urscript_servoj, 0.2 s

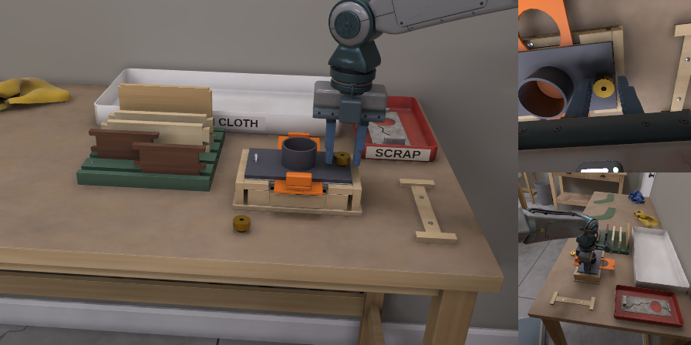R joints 39 48 66 96 -47 68 -119, 588 38 76, 1 1 -100, -37 -93 -1, 34. Torso joints 434. Camera -186 422 496, 84 -26 -47, -28 -96 2
servoj([0.6722, 0.8431, 1.1527, 1.6762, -0.8216, 1.1784, -2.0689])
rq_move(176)
set_torso([0.434])

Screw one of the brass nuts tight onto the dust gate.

servoj([0.6472, 0.8066, 1.0959, 1.6782, -0.7771, 1.1446, -1.7792])
rq_move(218)
